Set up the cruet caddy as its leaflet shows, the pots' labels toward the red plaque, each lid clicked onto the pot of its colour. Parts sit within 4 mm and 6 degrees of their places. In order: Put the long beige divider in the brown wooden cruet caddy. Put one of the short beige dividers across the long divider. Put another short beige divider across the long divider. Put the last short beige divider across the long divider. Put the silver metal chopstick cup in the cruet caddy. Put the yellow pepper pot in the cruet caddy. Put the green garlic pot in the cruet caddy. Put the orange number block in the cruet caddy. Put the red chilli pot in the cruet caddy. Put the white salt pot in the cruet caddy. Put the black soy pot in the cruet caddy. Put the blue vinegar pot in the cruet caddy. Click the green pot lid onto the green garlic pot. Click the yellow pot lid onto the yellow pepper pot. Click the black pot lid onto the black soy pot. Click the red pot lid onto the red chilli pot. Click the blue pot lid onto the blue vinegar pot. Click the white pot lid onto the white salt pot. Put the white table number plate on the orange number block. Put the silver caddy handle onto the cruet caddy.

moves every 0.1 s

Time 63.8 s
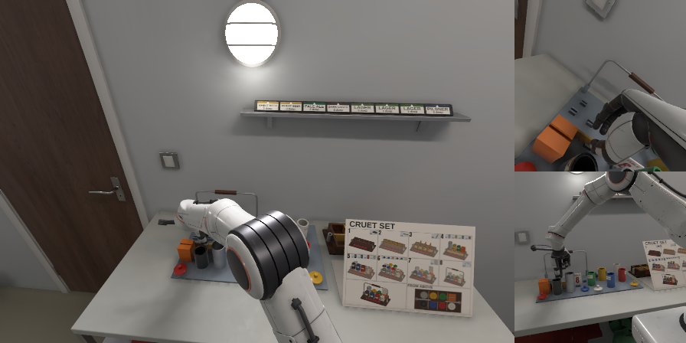C529 R447671417501600506508494599020t522546677i533587678m509587678r486557594l470555584e504563305

R501499499
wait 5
R502498499
hold
hold
hold
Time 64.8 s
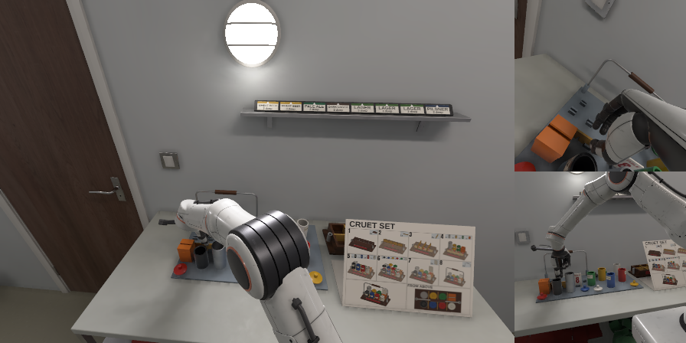C529 R448671417501600506508494599020t522546677i533587678m509587678r486557594l470555584e504563305

R503502500496500500500t500502500m500499500
R504504501492500501500t500507498i500497499m500497499r500500499l501500499
R505504501492500501500t500502500i500498500m500498500r499500500l501500500
R504503500493500501500t500504499i500498500m500498499
R503508499494500501500t501509497i500496499m500496498r500501497l500501497
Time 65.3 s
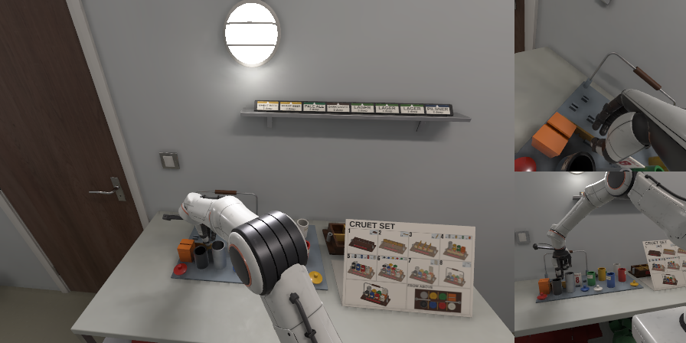C529 R449673417500600495509505599014t522550676i533585678m509585678r486557593l470555584e505566309

R502512500t500498500i500499500m500500501r500500501l500500501
R502514499499500500500m500501501r500500501l500500501
R501511499t499493502
R501506499
R501501499500500501500
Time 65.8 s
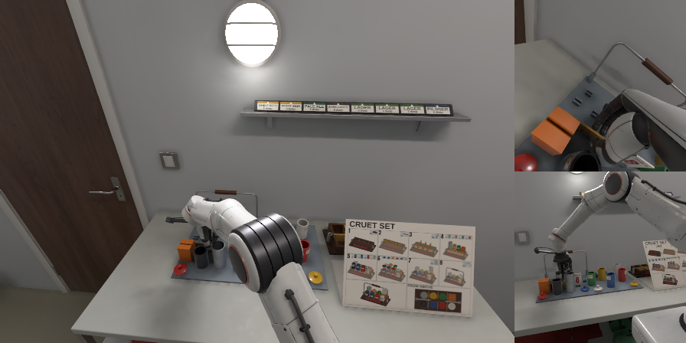C529 R450680417500600491509509599015t521548676i533584678m509584678r486557594l470556585e504570311

hold
hold
Rt500502500i500498500m500497500
R500499499501500500500t500505500i500496500m500495500
Rm500495500
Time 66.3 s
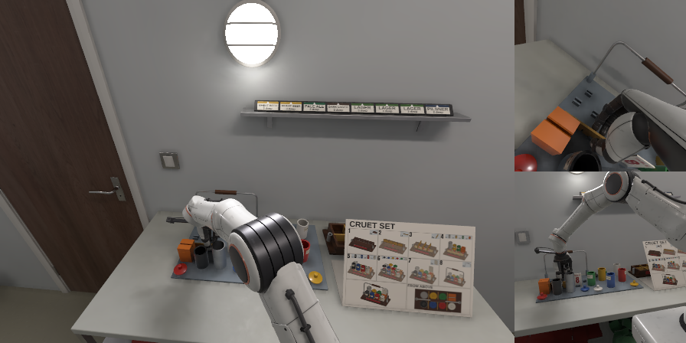C529 R450680418499600492509508599011t521550676i533582678m509582678r486557594l470556585e504569311

R501498498502500500500t500504500i500496500m500495500
R501498498503500500500t500504500i500496500m500495500
R501498498503500499500t500504500i500496500m500495500
R501499498502500499500t500499500i500495500m500500499
R501498498502500500500t500504498i500499499m500497498
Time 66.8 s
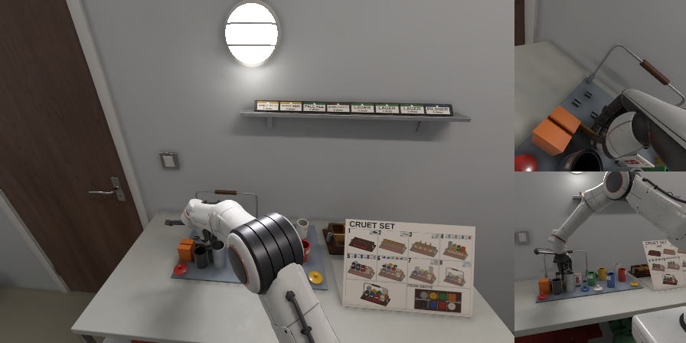C529 R449679417500600496508504600003t521553677i534577678m509577679r486557594l470556585e504568310

R501494498503500500500t501512496i499496498m499494497r500500497l501500497
R501488498504500500500t502519494i498494497m499491497r500500496
R501484498505500500500t502519494i498492497m499491496r500500496l501501496
R501484497505500499500r500500496l501501496
R500489498r500500496
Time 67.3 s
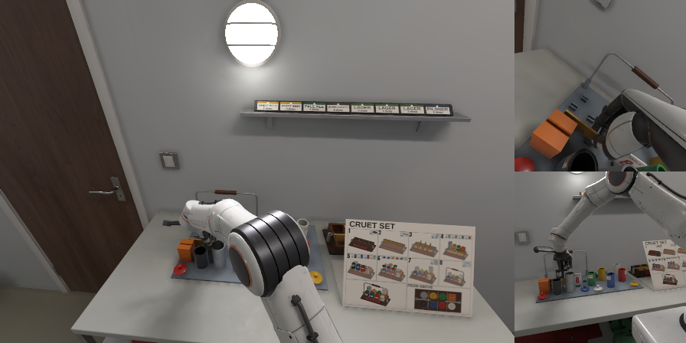C529 R450674417500600503508497600000t522556676i533577678m509576678r486557589l470557580e505564306

R500496499501500500500r500501496l501501497
R501499499r500501496l500501497
hold
R501497500r500501496l500501497
R502491505
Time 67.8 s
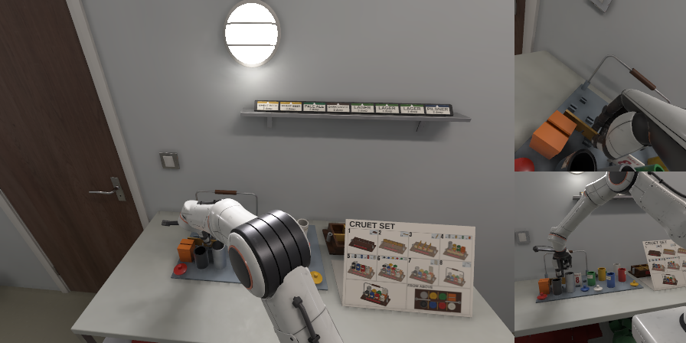C529 R449673417500600504508496600000t522556676i533577678m509576678r486558583l469558575e505563306

R504484511r500501497l500501497
R509477515500502500500r499502498
R515474517500503500500
R523474516500505500500
R531477513500507500500t501516494r500502499
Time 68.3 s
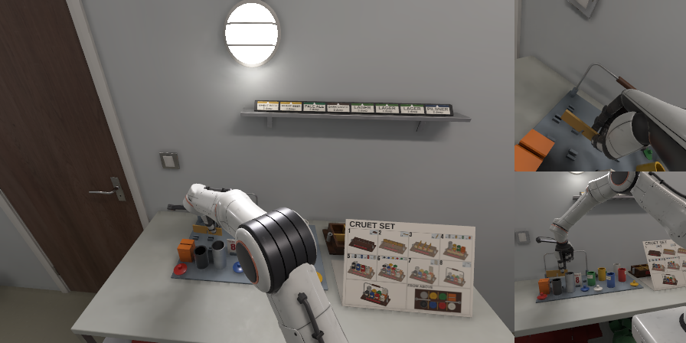C529 R456662425501600504513496599000t522556676i533577678m509576678r486560580l469559573e508563307

R541482509500509499500
R547487505500510499500
R552492501500512499500
R553496498500513499500
R553498497500513498500
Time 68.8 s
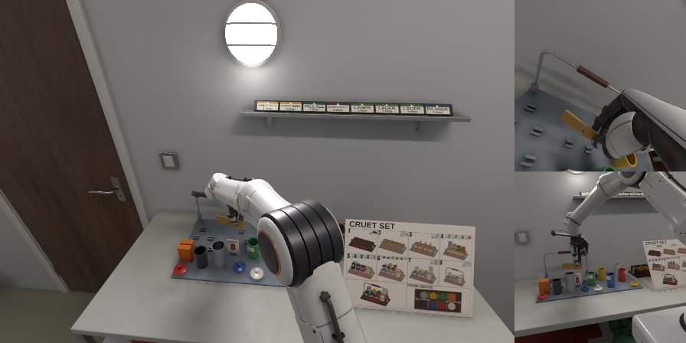C529 R481656428502600503533496594000t521556676i533577678m509576678r486561580l469559572e516558306

R555497496499513498500
R554498496499512498500
R554497496499512498500
R554498496499513499500
R554498497499513499500
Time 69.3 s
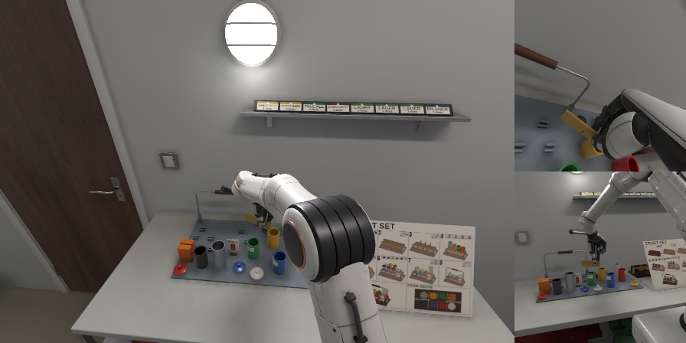C529 R511655427504600501554497584000t521556676i533577678m509576678r486561580l469559572e525554304

R554498497499513498500
R555498497499513498500
R555498496499513499500
R554498496499512499500
R554497497499512498500
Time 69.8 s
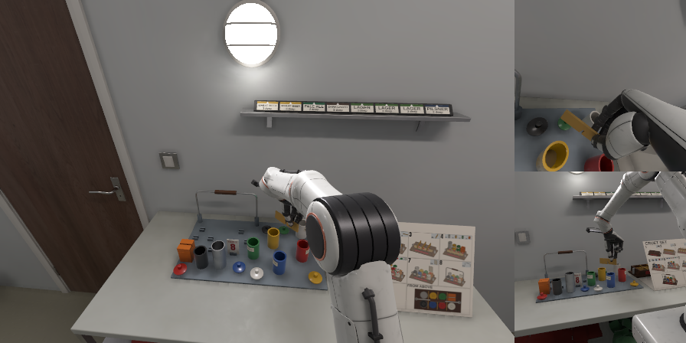C529 R540655426504600499573498569000t521556676i533577678m509576678r486561580l469559572e533553305

R554497497499513498500
R553498497499513499500
R555498497500513499500
R554498497500512498500
R554498497499512498500
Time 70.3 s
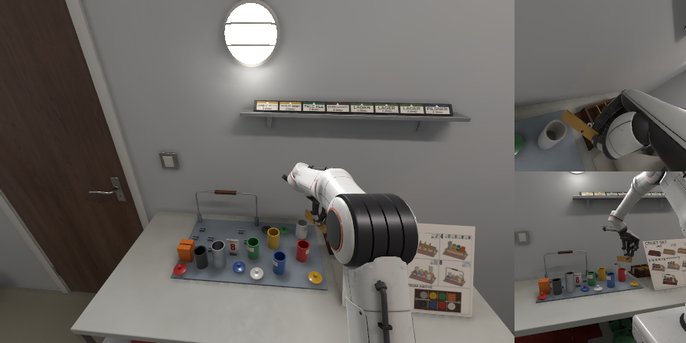C529 R570654424505600496587497549000t521556676i533577678m509576678r486561580l469559572e541555309

R554498497499513499500
R554498497499513499500
R553497497499512499500
R553498497499512499500
R553499497499512499500
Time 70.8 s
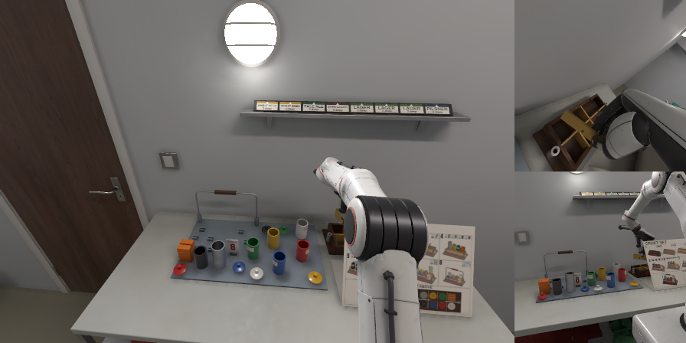C529 R599653423504600493596498527000t521556676i533577678m509576678r486561580l469559572e551562315

R554499497499512499500
R553500497500512499500t501516495i498491497
R549503497500512499500
R542506497499510499500
R534509498499508499500
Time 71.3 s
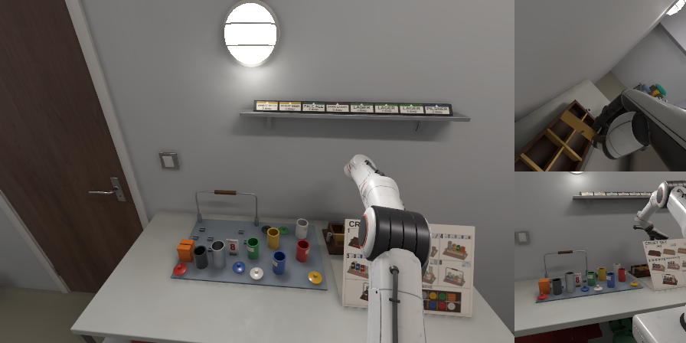C529 R626655422502600491600499505000t521556676i533577678m509576678r486561580l469559572e563574323

R523512499500505499500
R513514499500503499500
R505513499
R501510499
R499507499
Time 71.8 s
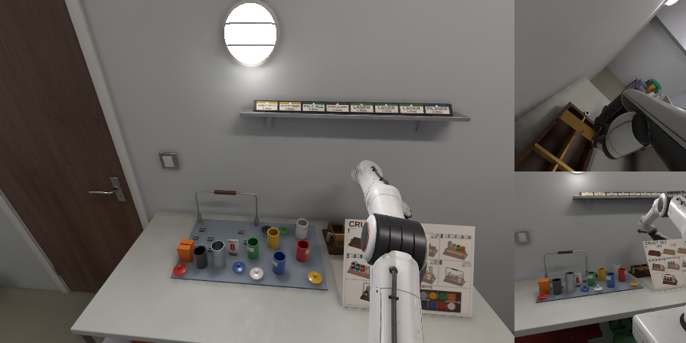C529 R634662421502599490600498499000t521556676i533577678m509576678r486561580l469559572e566581326

R499504499
R499502499
hold
hold
hold
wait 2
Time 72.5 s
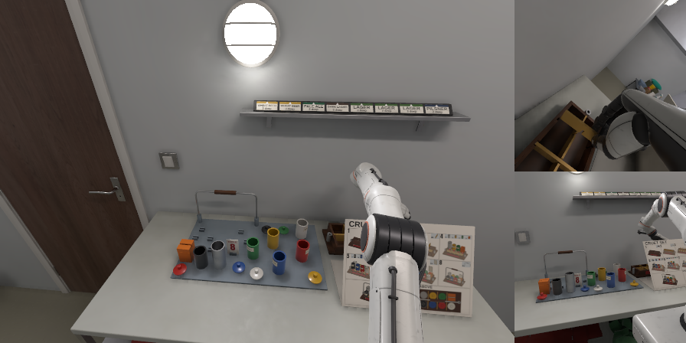C529 R634663421502599490600498499000t521556676i533577678m509576678r486561580l469559572e566582326

R498500499
hold
hold
hold
R500502498502500498500
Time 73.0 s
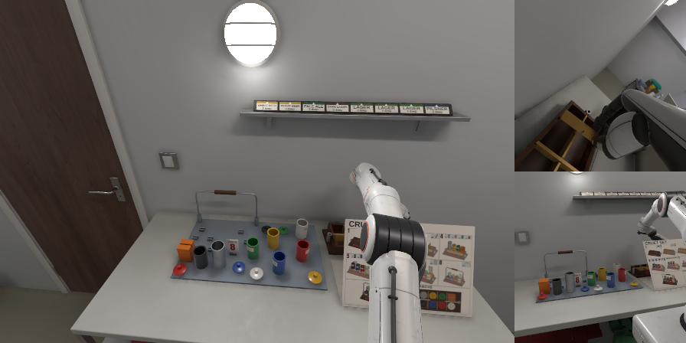C529 R633663421502600490600498499000t521556676i533577678m509576678r486561580l469559572e566581326

R500505498503500497500
R499505499
R500503499
hold
R500500499
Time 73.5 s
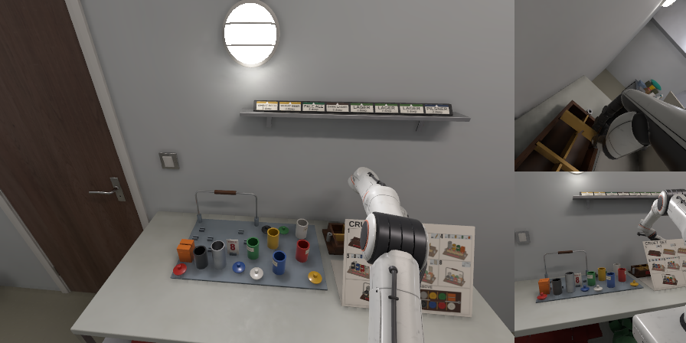C529 R633666421505600493600495499000t521556676i533577678m509576678r486561580l469559572e566580326

hold
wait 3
R500499499501500500500
R500502499i498490496
R500504499
R500505500
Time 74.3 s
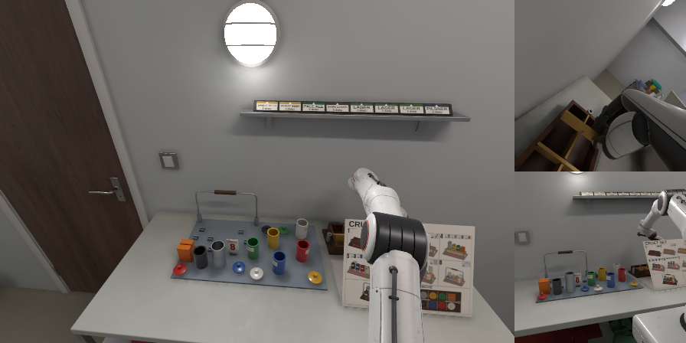C529 R634667422504600493600495499000t521556676i533577678m509576678r486561580l469559572e566580326

R500503501
R500504501501500500500
R499506499502500500500
R499508497504500500500
R500510496505499500500
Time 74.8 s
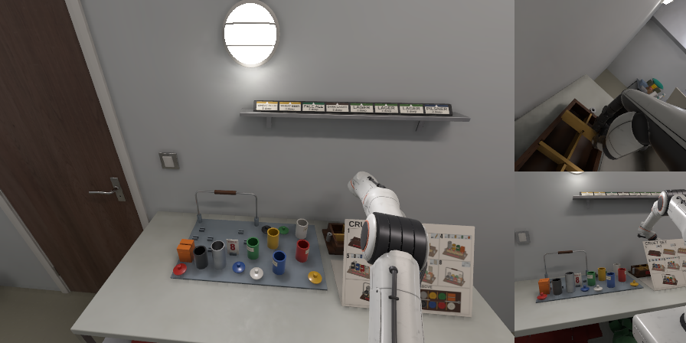C529 R634671422504600496600496499000t521556676i533577678m509576678r486561580l469559572e566580325

R500511496504499500500
R499513497502500500500
R499512499
R499510499
R500507499
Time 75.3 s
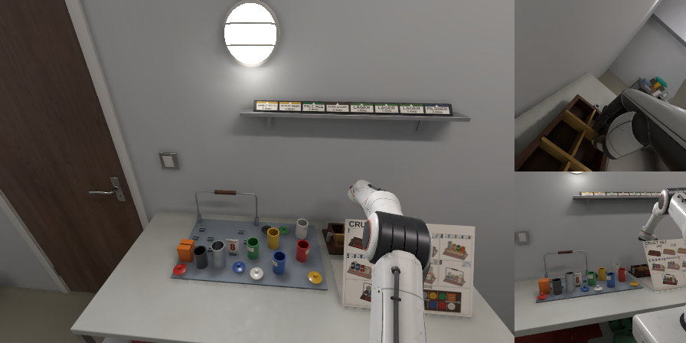C529 R634677421504600500600496500000t521556676i533577678m509576678r486561580l469559572e566579325

R500505499
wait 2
Rt501512496i499493497m500493497
Rt500504499i500498499m500498499
Rt500499500i500501500m500501500
Rt500499500
Rt500498500i499502500m500502500
